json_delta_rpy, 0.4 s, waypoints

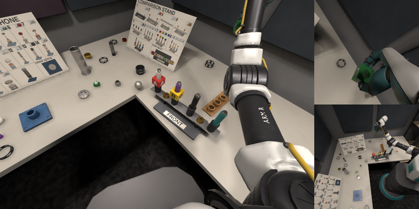R 569 -552 306, 1 0 -100, 77 -63 1, 37, tips 14 20 124, 24 71 126, 6 72 125, -10 43 56, -22 42 51. Base. Head -18 48. Camera 121 -29 542, 55 -20 -81, -31 -95 3

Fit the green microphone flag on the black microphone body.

{"arm": {"position": {"x": 49.3, "y": 93.9, "z": 2.8}, "rotation": {"roll": -0.1, "pitch": 0.5, "yaw": -26.9}, "grip": 0.23, "thumb": {"thumb_x": 1.7, "thumb_y": 22.0, "thumb_z": -5.0}, "index": {"index_x": -1.3, "index_y": -10.3, "index_z": -2.4}, "middle": {"middle_x": -0.5, "middle_y": -10.6, "middle_z": -3.2}, "ring": {"ring_x": -0.1, "ring_y": 0.3, "ring_z": -0.2}, "little": {"little_x": 0.5, "little_y": -0.4, "little_z": 0.0}}, "base": {"forward": 0.1, "left": 0.1, "turn_left": 0.0}}
